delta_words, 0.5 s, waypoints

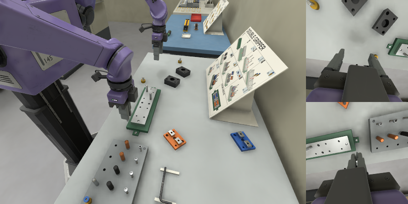R -96 371 338, -1 100 -1, -24 -2 -97, 8. L 29 349 772, 0 100 0, -27 0 -96, 76. Base. Camera 471, 0 68 73, 100 0 0

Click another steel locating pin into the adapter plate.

R right 35 down 6 away 100 tipaway 0 close 8 L right 0 tipaway 0 B500500500
